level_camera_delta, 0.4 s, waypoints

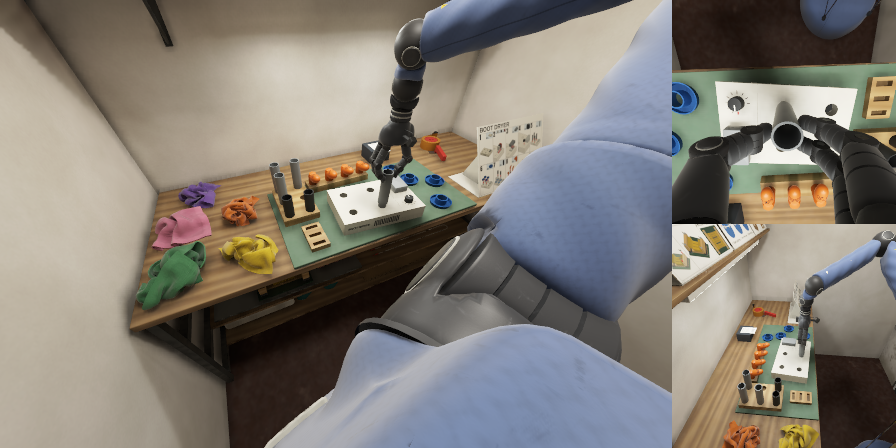R 180 415 677, -2 100 -1, -95 -3 -31, 28, tips 0 -25 176, 15 27 178, -15 25 177. Base. Head -46 44. Camera 629, 0 70 72, 100 0 0

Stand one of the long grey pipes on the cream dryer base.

R500512500500500500485t500518493i500484495m500486495 B500500500
